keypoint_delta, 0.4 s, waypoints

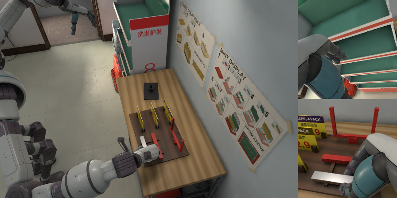R -14 974 529, -12 84 53, 98 1 20, 7, tips 21 37 153, 24 74 155, 8 54 92. L -396 687 1195, 0 100 0, -77 0 -64, 119, tips 21 14 152, 30 -130 154, 6 -130 154. Base. Camera 1005, 0 74 67, 100 0 0

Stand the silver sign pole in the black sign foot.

R497466505514507492500506490t506544481i508459479m501500494 B500500500
